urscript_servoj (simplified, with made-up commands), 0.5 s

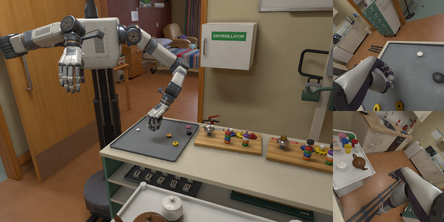R joints 88 13 -76 86 -128 90 -112, 624 21 388, 0 0 -100, 100 0 0, 96, tips 15 -12 123, 21 106 124, 4 106 125, -13 107 122, -28 104 102. L joints -8 53 -9 106 80 -61 -57, 395 310 69, 0 -1 -100, -42 91 0, 13, tips 15 -32 124, 24 -59 125, 7 -60 125, -10 -40 59, -21 -40 54. Torso joints 854. Base. Camera 1532 250 640, -92 10 -39, 12 99 -2
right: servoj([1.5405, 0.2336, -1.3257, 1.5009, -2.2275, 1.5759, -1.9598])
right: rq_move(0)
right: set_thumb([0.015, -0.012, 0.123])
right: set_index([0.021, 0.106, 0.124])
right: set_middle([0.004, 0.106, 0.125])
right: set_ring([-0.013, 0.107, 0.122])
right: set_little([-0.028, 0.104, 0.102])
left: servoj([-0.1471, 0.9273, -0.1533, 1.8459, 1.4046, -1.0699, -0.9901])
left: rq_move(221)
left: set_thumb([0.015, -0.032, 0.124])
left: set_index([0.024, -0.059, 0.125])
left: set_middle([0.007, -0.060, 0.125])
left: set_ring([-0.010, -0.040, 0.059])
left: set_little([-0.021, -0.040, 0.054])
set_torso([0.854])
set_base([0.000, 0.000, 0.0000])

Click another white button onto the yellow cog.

right: servoj([1.5408, 0.2335, -1.3260, 1.5013, -2.2277, 1.5767, -1.9595])
left: servoj([-0.3237, 0.9884, 0.1257, 1.7568, 1.4474, -0.9692, -0.8357])
left: rq_move(255)
left: set_thumb([0.016, -0.041, 0.122])
left: set_index([0.023, -0.054, 0.124])
left: set_middle([0.006, -0.057, 0.124])
left: set_ring([-0.010, -0.042, 0.057])
left: set_little([-0.021, -0.041, 0.052])
